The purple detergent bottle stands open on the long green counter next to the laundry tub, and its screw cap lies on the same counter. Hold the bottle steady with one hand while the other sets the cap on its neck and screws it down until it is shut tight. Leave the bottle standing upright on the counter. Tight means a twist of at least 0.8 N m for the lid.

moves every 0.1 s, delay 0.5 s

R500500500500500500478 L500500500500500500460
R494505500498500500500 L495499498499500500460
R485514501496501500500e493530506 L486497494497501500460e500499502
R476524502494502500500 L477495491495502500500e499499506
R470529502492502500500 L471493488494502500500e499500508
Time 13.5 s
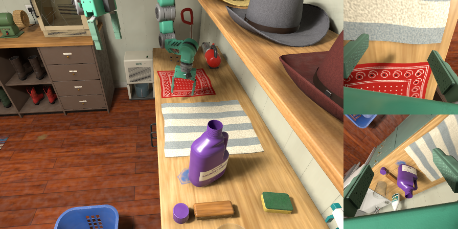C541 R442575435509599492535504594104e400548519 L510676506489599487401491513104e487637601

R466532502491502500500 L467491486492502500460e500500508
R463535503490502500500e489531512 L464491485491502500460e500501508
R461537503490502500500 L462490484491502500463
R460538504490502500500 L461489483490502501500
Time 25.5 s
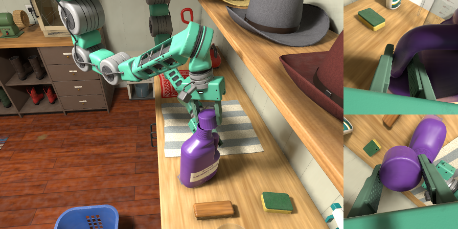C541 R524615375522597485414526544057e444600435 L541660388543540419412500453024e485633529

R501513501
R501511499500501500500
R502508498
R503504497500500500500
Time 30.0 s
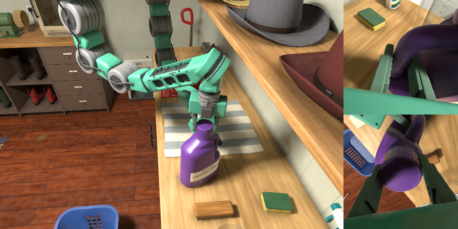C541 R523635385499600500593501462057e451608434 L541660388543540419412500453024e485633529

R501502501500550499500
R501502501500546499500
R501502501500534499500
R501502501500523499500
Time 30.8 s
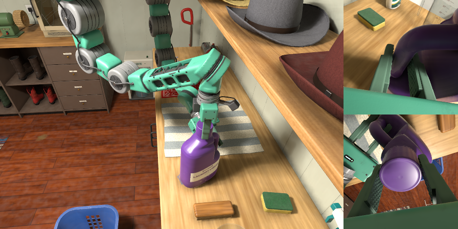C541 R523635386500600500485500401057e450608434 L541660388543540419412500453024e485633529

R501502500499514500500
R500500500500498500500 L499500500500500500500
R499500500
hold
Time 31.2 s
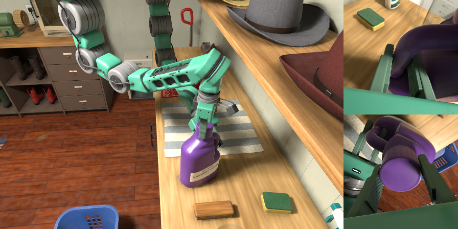C541 R523635386500600501464500407057e450608434 L541660387542540419411500454024e486633529

hold
hold
R500500499500498500527 L500500499500501500526
hold
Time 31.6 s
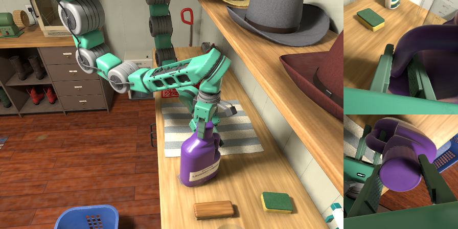C541 R523635386500600500457500410057e450608434 L541660387543540419412500453024e486633529

hold
hold
L500500499500501500500
R500500500500499500500
hold
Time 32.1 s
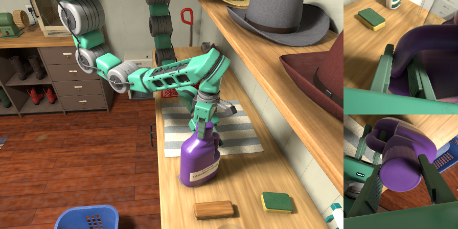C541 R523635386500600500458500409059e450608434 L541660388543540419412500453024e486633529

hold
hold
hold
R497498500 L498500502
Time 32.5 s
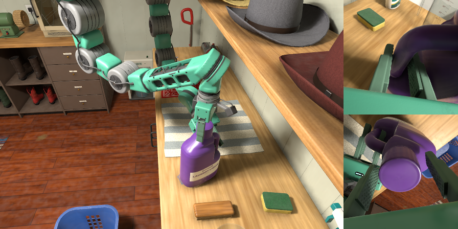C541 R523635386500600500459500409084e450608434 L541660387542540419411500454031e486633529

R488491499499500499500 L494499511
R478483498497500497500 L489497520
R471476497495500493500e472496513 L484497530e494506516
R469474495493500490500e467501516 L482496534e488509535
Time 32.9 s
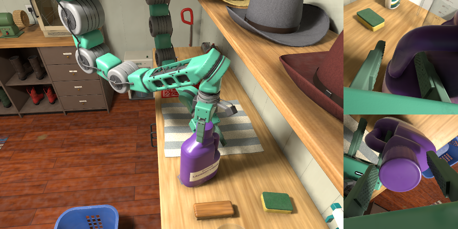C541 R523635386500600500460500408084e450608434 L541660387542540418411500454050e486633529

R469472493491500487500e464507519 L482495536
R469472493489500485500e463512520 L482496536
R473472494489500484500 L485494530
R477476494489500484500 L488496524
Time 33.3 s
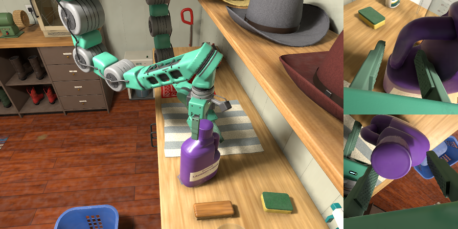C541 R516629385505600497460499408084e443606437 L537659394542540419411500454050e483635536

R483483495491500488500 L494498514
R489488497494500492500
R495493498497500496500
L500500499
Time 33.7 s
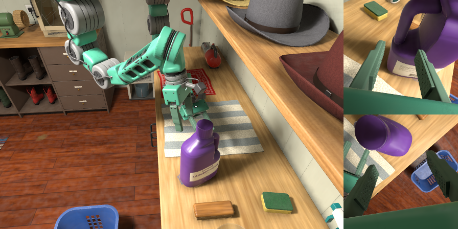C541 R504618382525595483459494409084e429611445 L530657408542540418411499454050e479639551

hold
hold
hold
hold
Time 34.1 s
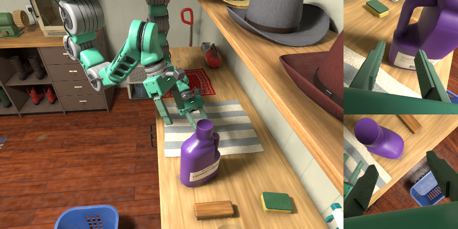C541 R499612381537589474458491410084e424616449 L529656412542540418411500454050e478639554

hold
hold
hold
hold
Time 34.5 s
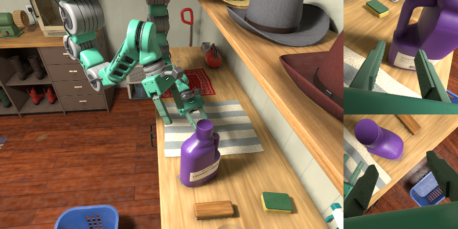C541 R499612381537589474458491410084e424616449 L528657412542540418411500454050e478639554

hold
hold
hold
hold
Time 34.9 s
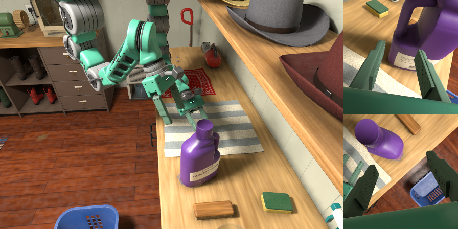C541 R499612381537589474458491410084e424616449 L528657412542540418411500454050e478639554

hold
hold
hold
hold
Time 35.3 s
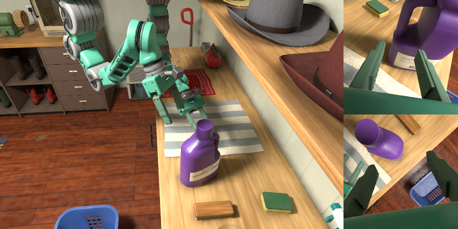C541 R499612381537589474458491410084e424616449 L528657412542540418411500454050e478639554

done
